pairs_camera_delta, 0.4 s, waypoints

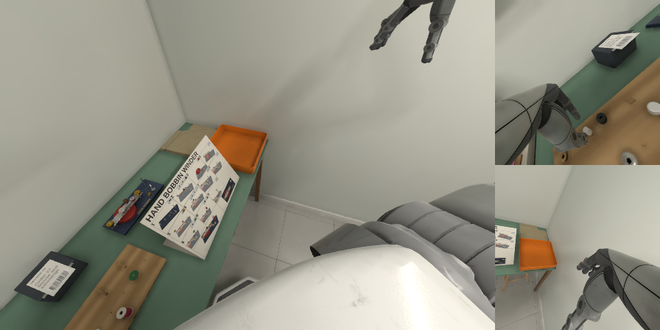R 373 -283 405, 0 66 75, -45 -67 59, 104, tips 9 -10 133, 25 112 135, 7 113 135, -11 113 131. L -585 593 365, 0 65 76, 91 31 -27, 16, tips 15 -28 134, 16 -74 136, 7 -47 80, -11 -43 71. Base. Camera 736, 0 -66 -75

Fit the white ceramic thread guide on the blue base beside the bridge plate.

R: position x=+0 y=+0 z=+0 rotation rx=-0.1 ry=+0.0 rz=+0.0 | L: position x=+0 y=+8 z=+7 rotation rx=-0.1 ry=-0.1 rz=+0.0 grip=+1 thumb thumb_x=+0 thumb_y=+0 thumb_z=+0 index index_x=+0 index_y=+0 index_z=+0 middle middle_x=+0 middle_y=+0 middle_z=+0 ring ring_x=+0 ring_y=+0 ring_z=+0 | base forward=+0 left=+0 turn_left=+0.0
